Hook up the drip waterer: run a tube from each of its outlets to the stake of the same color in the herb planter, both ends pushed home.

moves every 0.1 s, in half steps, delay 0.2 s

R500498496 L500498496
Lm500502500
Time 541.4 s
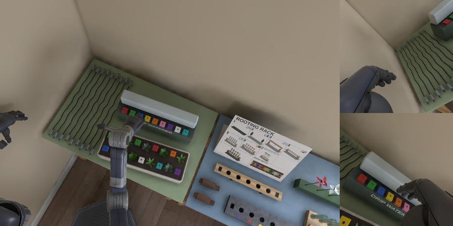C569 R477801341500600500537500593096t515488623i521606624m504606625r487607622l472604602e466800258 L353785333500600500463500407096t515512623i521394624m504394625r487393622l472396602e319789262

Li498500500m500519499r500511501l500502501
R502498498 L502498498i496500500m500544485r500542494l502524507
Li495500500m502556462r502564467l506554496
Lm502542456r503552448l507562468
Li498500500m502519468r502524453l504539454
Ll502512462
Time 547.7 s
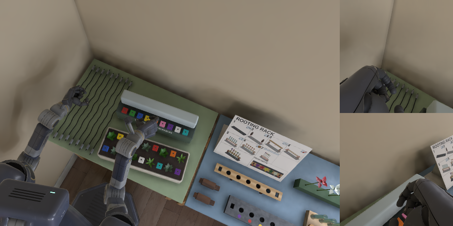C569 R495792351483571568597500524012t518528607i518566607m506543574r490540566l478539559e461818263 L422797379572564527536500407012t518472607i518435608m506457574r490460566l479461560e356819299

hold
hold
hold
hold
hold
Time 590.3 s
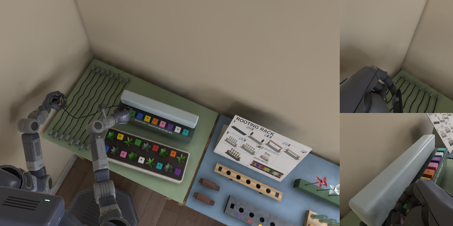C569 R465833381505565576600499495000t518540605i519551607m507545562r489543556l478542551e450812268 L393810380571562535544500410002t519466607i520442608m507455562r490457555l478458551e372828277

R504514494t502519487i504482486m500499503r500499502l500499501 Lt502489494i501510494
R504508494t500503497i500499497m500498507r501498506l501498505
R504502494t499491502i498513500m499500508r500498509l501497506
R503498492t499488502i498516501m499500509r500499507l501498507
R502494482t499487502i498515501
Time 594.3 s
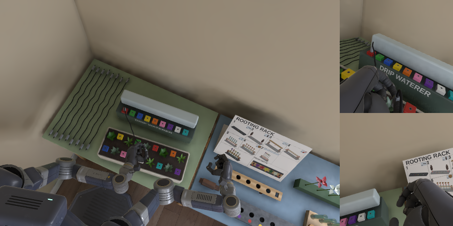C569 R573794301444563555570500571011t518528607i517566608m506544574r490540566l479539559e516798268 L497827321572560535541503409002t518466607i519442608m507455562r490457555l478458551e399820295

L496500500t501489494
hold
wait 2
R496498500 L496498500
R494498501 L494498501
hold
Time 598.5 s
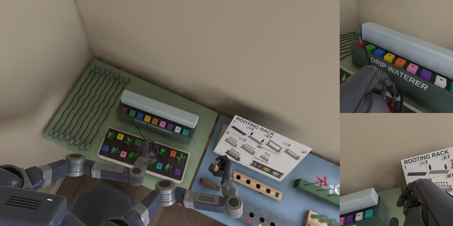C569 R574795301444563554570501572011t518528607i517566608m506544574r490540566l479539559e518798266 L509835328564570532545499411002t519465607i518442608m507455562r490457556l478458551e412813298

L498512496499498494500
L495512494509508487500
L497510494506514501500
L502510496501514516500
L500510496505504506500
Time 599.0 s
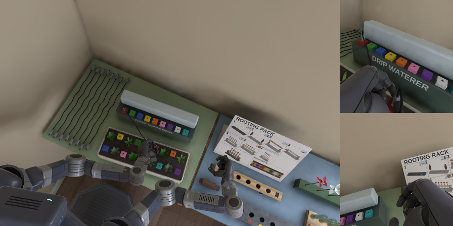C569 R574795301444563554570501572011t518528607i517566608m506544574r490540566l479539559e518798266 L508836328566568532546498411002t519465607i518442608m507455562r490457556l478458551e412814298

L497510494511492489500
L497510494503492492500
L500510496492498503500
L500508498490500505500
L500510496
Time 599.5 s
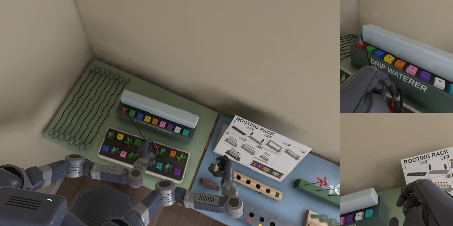C569 R574795301444563554570501572011t518528607i517566608m506544574r490540566l479539559e518798266 L508836327565567534545502411002t519465607i518442608m507455562r490457556l478458551e411814298

hold
hold
L498508496
L498506496t500483490i503515490m500500503r500501502l500501501
L498504496t499494496i501504496m500501506r500502506l501501503
L500500496t498503500i499496499m500503509r500501506l501503506
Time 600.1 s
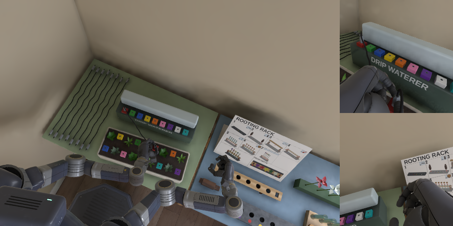C569 R574795301444563554570501572011t518528607i517566608m506544574r490540566l479539559e518798266 L508836328564570532545499411002t519465607i518442608m507455562r490457556l478458551e412813298

L500490498t499504501i499495500m500501508r500502508l501502507
L498480502t499505501i499495501m500500506r500501506
L496474504t499504500m500500502r500502504
L496476504t500502499i500499500m500499502r500500502l500500501
L498484504t500500499i500501500
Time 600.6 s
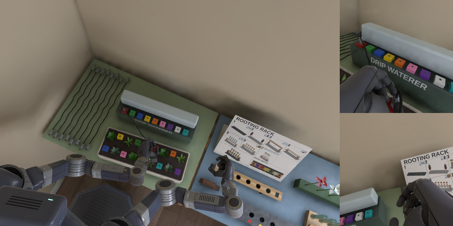C569 R574795301444563554570501571011t518528607i517566608m506544574r490540566l479539559e518798266 L509834327564570531545499410006t518468607i518437608m507457572r490460565l479461558e413813298

Lt500499500
hold
hold
Lt500496500i500505500
Li501505500
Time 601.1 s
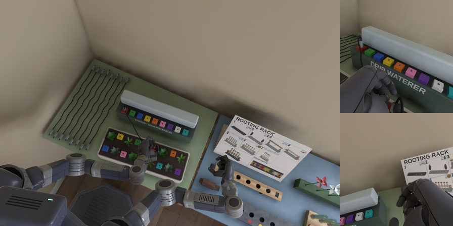C569 R574795301444563554570501572011t518528607i517566608m506544574r490540566l479539559e518798266 L509831328564570531545499411008t517469606i518437608m507456574r490460567l479461559e413812299

Lt500496500i501506500
Li501506500
Lt500498500i500505500
Lt500498500i500505499
Lt500497500i501505499
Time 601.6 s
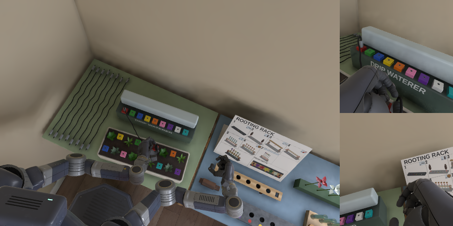C569 R574795301444563554570501572011t518528607i517566608m506544574r490540566l479539559e518798266 L509831328564570531545499411001t517465606i519443608m507456574r490460567l479461559e413812299

Lt500497500i501505499
Lt500497500i501505499
Lt500495500i501505498
Lt500499499i500501498
Lt501490494i502510493m500500498r500500498l500500499
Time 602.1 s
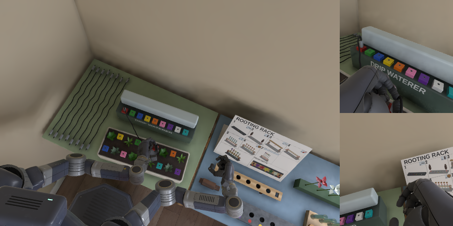C569 R574795301444563554570501572011t518528607i517566608m506544574r490540566l479539559e518798266 L509831328564570531545499411000t518463607i519448609m507456574r490460567l479461559e413812299

Lt502485490i503515488m500500497r500500497l501500497
Li503515489m500500497
Lm500500497r500500497l501499497
Lm500500497r500500497l501499497
Lm500500497r500500497
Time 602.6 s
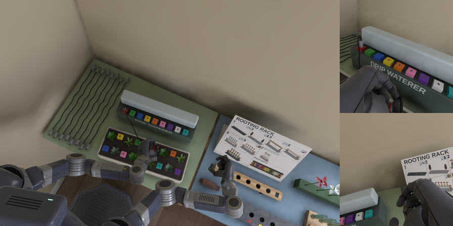C569 R574795301444563554570501572011t518528607i517566608m506544574r490540566l479539559e518798266 L509831328564570531545499411000t518462606i519448608m507456572r490460564l479461557e413812299

Lm500500497r500500497l500500498
L498500498m500500497r500500497l500500498
L496504498m500500497l500500498
L496508498500498500500m500500497r500499497l500499498
L496514498500490500500t502484490i503516488m500500497
L496520498500482500500t502481488i504518486
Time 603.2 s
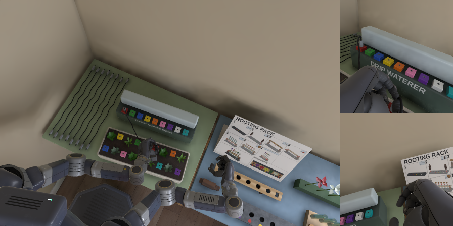C569 R574795301444563554570501572011t518528607i517566608m506544574r490540566l479539559e518798266 L509831328564570531545499411000t518462606i520448608m507456566r490460559l479460553e413812299

L494528499500496502500t502479486i504520484m500499498r499499499l500499499
L494534499498514504500t503477484i505522482e473512510
L492538501498524504500t504474482i506524480r499499499
L490540499498522504500t504472480i506525478r500498499
L490536497498504504500
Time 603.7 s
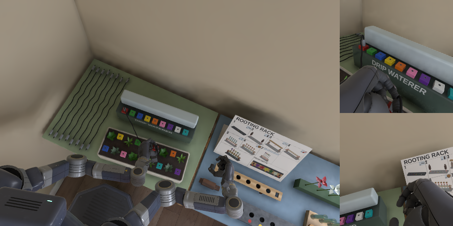C569 R574795301444562554570500572011t518528607i517566608m506544574r490540566l479539559e518798266 L509832328564569533546500411000t519462605i520449607m507455563r490458557l478459551e414812298

L494530497498484504500
L494528497498476504500
L494524496498478504500
L494522497498494504500
L496520500498512504500
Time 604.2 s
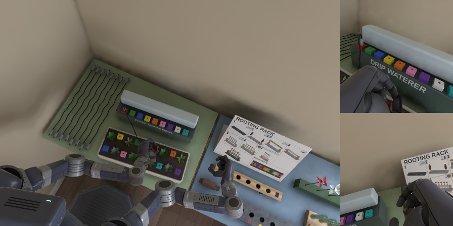C569 R574795301444563554570500572011t518528607i517566608m506544574r490540566l479539559e518798266 L509833328564569534547500412000t519461605i520449607m507455563r490457556l478458551e413812298

L496520500498512502500
L496520500498506502500
hold
hold
Rt500499500i500501500 L496514500t503474480
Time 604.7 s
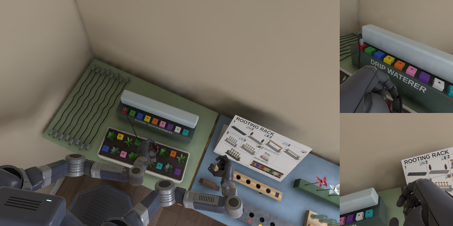C569 R574795301444563554570500572011t518528607i517566608m506544574r490540566l479539559e518798266 L509833328565569532544499410000t519461605i519448607m507455563r490457556l478458551e412813298

L496508500t502481487i504518486m500501503r500501502l500501501
L496502500t500496497i500500496m500502507r500501504l501501503
L494498499t499509501i498487500m500501507r500504507l501502507
L484494495t499512502i498485500r500502508l500501505
L473490490t499514503i498486501l500501503
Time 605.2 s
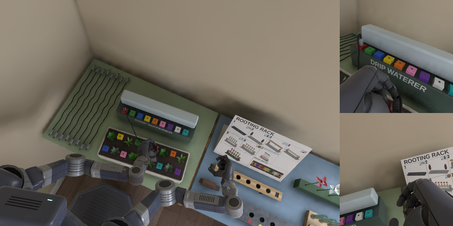C569 R574795301444563554570501572013t518528607i517567608m506544574r490540566l479539559e518798266 L509833327564570531544499410000t518461605i519447607m507457567r490458559l479460553e412813298

L462482481t499510501i499494501m499500505l500500502
L454470476i500499500
L448456471r500500501l500500502
L442444469i500501500m500500501e478508502
L437430466500500502500t500502500
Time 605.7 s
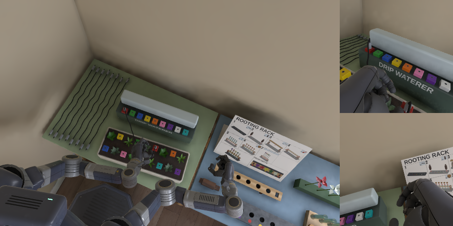C569 R574795301444563554570501572013t518528607i517567608m506544574r490540566l479539559e518798266 L500828324564570531544499410015t517475607i517433607m506457574r490460566l479461558e407816298

L437420464496502502500
L456426474492502503500t500502500i500501500
L483440492487502507500t500497500
L498446500485504511500
L502446502483504511500e551484472
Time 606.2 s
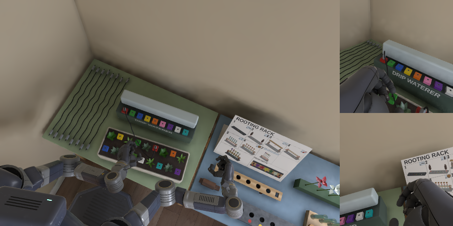C569 R574795300444562554570500571013t518528607i517567608m506544574r490540566l479539559e518798266 L486810317562573528544496410016t517476606i517433608m506457574r490460566l478461559e405817298

L496454502485500509500e549504422
L488468501487498509500e544506405
L484474505489498511500e542496411
L485474509489498511500e545484420
R492498505 L481476512485496513500e551470420
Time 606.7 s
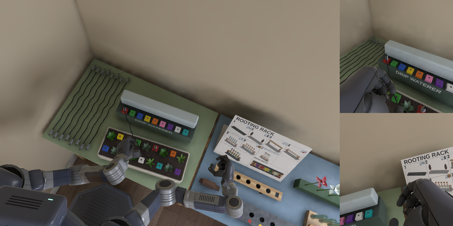C569 R574795301444563554570501572013t518528607i517567608m506544574r490540566l479539559e518798266 L485799317555582516543488411013t517473606i517434608m506457574r490460566l478461559e418814287

R483498511498502500500 L469478515481492516500e558454415
R473498514498504498500e474510518 L458484518478490522500e557442421
R458496520500508498500 L446498521478488524500e548440438
R447496530498510500500 L436512525478484526500e536448457
R435496537498512500500 L430528526478482526500e524462474
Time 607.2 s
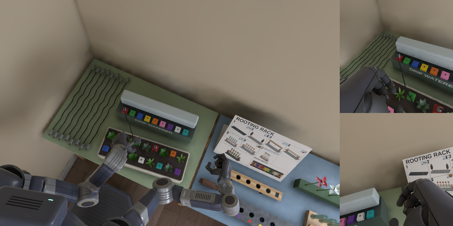C569 R570795303446563555572500570013t518528607i517567608m506544574r490540566l479539559e515799268 L478794321541591503551480416013t517473606i517434608m506457574r490460566l478461559e432804265

R426496542498514498500 L428540526480480524500e515474483
R418496547498514498500 L426550524482478525500e511480485
R413496551498516500500 L424556524482476525500e511478487
R411496553498516500500 L422562519482476523500e509484493
R411494553496516498500 L422568517484474523500e499504510
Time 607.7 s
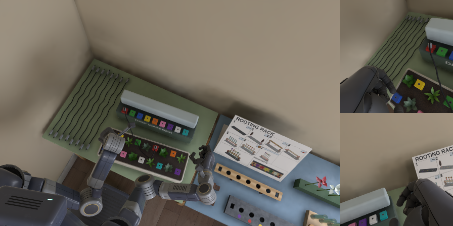C569 R551794315454565560580501560013t518528607i517567608m506544574r490540566l479539559e497807273 L458804327519597489570478432013t517473606i517434608m506457574r490460566l478461559e438794257

R411496553496518498500 L422574517484474523500e490524525
R411496553498518498500 L422574517484474521500e485530531
R409496552498516498500 L423576513486472521500e485530531
R409494552498516500500 L425576510486472521500
R411496553496516500500 L427576508486470519500
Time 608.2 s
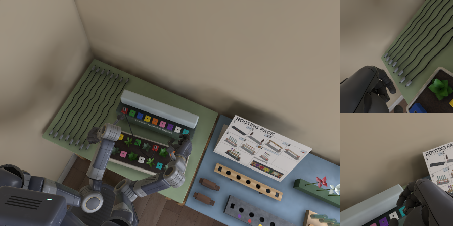C569 R528794330466567565589501546013t518528607i517567608m506544574r490540566l479539559e474816269 L436824331504597476588485454013t517473606i517434608m506457574r490460566l478461559e437796260

R415496551496516498500 L431574506487470517500
R420496545498516498500 L437570505489472515500
R428496540498514500500 L445564505489476513500
R439498535498512500500 L460560503491484509500
R449498532498510498500 L474554500496490506500e490508517
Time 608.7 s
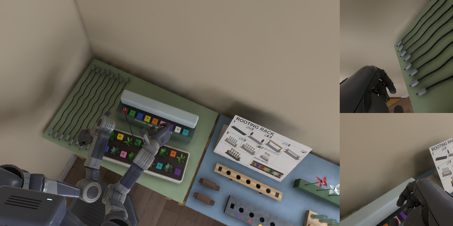C569 R506793344477570568595501532013t518527607i517567608m506544574r490540566l479539559e460818263 L418844333496593463598497481013t517473606i517434608m506457574r490460566l478461559e433803269

R458498524500508500500 L486546499500494504500e491506509
R469498515500506500500 L496534500e487512507
R483498507 L500518498
hold
L500498498
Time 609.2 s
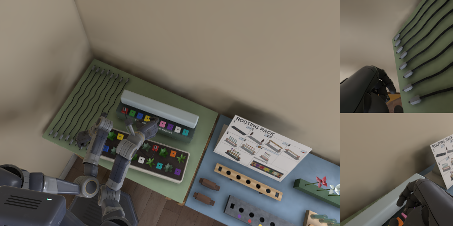C569 R494792351483570569597500524013t518527607i517567608m506544574r490540566l479539559e454817263 L413857333494591460599501488013t517473606i517434608m506457574r490460566l478461559e429807273

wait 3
R500500498
hold
R500500496
hold
hold
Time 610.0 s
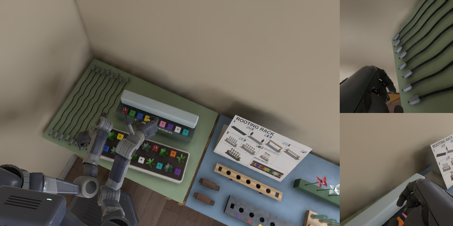C569 R494792351483571569597500524013t518527607i517567608m506544574r490540566l479539559e454817263 L413857333495591460599501488013t517473606i517434608m506457574r490460566l478461559e429807273

L498502498502504498500
L498506498506510499500e501500484
L500510498508514497500e502498472
L502512496510518497500e493504467
L500514496514520497500
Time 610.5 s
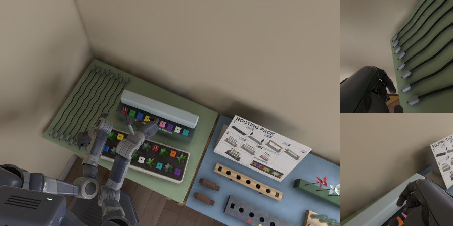C569 R494793351483571569597500524013t518527607i517567608m506544574r490540566l479539559e454817263 L413858333494592462599500484013t517473606i517434608m506457574r490460566l478461559e429808271

L500516496514522495500
L498516498514522495500
L498514498512520497500
L500518496510516497500
L500522496508512497500
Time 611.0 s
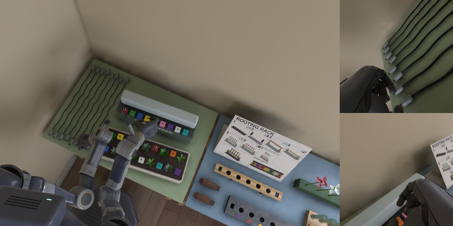C569 R494793351483571569597500524013t518527607i517567608m506544574r490540566l479539559e454817263 L413862333491597476593500464013t517473606i517434608m506457574r490460566l478461559e421813259

L500522498
L500522498498502500500
L500520498486500499500
L502514498474500498500
L506512499468502497500
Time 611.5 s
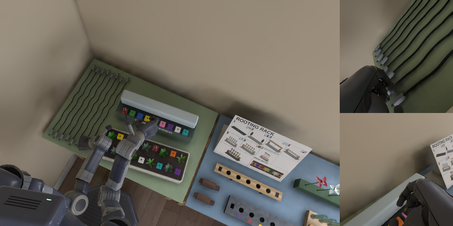C569 R494793351483571569597500524013t518527607i517567608m506544574r490540566l479539559e454817263 L413868333491598480590500457013t517473606i517434608m506457574r490460566l478461559e417815256

L506512499468502497500
L502506496480500498500
L502506496
Li500501501
hold
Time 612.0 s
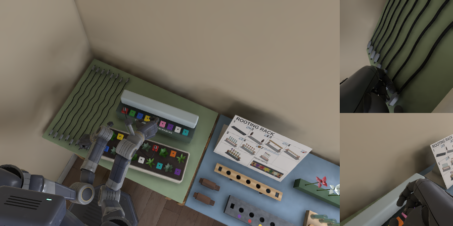C569 R495793351483571569597500524013t518527607i517567608m506544574r490540566l479539559e454817263 L414870333492590458590489458013t517473606i517433607m506457574r490460566l478461559e424811266

L500506496t500497500i500503501
Lt500496500i500504501
Lt500496500
Lt500497500i500505500
hold
